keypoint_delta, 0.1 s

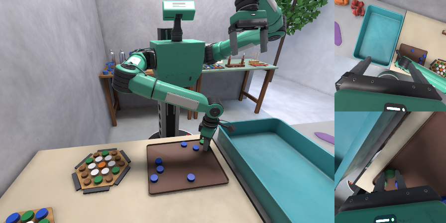R 183 505 555, -1 100 1, -50 1 -86, 29. L 290 83 576, 13 92 -36, -96 3 -27, 110. Base. Camera 1313, 0 50 87, 100 1 0

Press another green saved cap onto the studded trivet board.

R485483497487500474517500524 L500500500 B500500500
